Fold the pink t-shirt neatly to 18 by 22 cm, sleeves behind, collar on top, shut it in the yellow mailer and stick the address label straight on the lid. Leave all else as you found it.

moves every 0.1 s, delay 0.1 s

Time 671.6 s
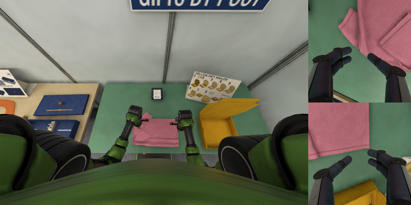C562 R551721311500594533502467594034t500475645i512525646m488526646e555654223 L469721319500595532499532405034t500526645i512475646m488475646e441656236 E500562

R502523520495500500500t500505499i500496499m500496499 L517523533493500500500t500499501i500502501m500501501
R502523518494500500500t500497502i500501501m500501501 L514522529493500500500t500496500i500502500m500503500
R502522516492500500500i500501501 L513522527492500500500t500501501i500500501m500500501
R501522515491500500500t500497501m500501501 L511522525491500500500
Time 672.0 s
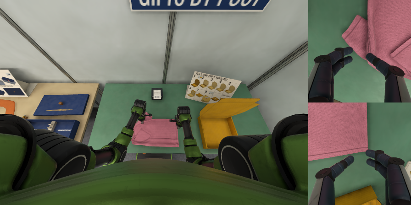C562 R551729318500596528501472596026t500479644i512521646m488522646e554656234 L474729330500597524499524403029t500523645i512477646m488477646e447656253 E500562

R501521514490500500500 L510522524490500500500
R500521512489500500500 L509521521489500500500
R500520510489500500500 L508520518489500499500
R500519508489500500500 L505518513489500499500
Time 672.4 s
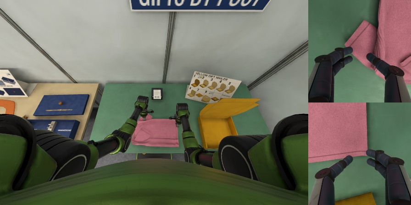C562 R552736322500598518502482598030t500476645i512523647m488523647e554656246 L477736337500599514499514401030t500524645i512477647m488477647e452652268 E500562

R500517505490500500500 L503516508491500500500
R500515503491500500500 L501514504493500500500
R500512501493500500500 L501512501495500500500
R500509500495500500500 L500509500
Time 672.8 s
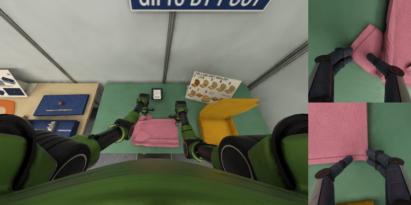C562 R552742324500600506502494600030t500476645i512523647m488523647e554655257 L479742340500600503499503400030t500524645i512477647m488477647e456646282 E500562

R500507500496500500500 L500506499498500500500
R500505499497500500500 L499504499
R499504499 L499503499
R499503499499500500500
